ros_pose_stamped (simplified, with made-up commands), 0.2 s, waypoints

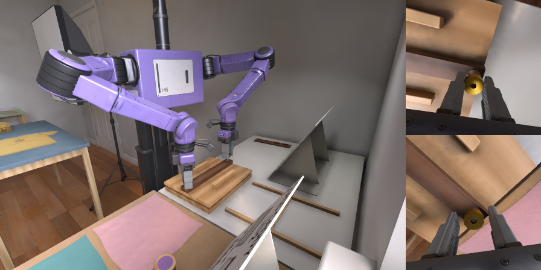R 366 -144 856, 0 0 -100, 88 -47 0, 46. L 330 118 866, 0 0 -100, -19 98 0, 29. Base. Camera 873 -507 1239, -71 63 -32, 67 74 -3
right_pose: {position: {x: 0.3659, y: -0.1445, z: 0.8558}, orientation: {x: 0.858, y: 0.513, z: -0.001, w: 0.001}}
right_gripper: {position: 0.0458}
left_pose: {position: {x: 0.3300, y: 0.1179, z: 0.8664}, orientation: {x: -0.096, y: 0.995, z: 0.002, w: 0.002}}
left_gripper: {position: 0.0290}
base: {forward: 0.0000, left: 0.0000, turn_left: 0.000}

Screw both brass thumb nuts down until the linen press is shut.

right_pose: {position: {x: 0.3660, y: -0.1444, z: 0.8560}, orientation: {x: 0.862, y: 0.507, z: -0.001, w: 0.001}}
left_pose: {position: {x: 0.3301, y: 0.1179, z: 0.8603}, orientation: {x: -0.092, y: 0.996, z: 0.001, w: -0.002}}
left_gripper: {position: 0.0012}
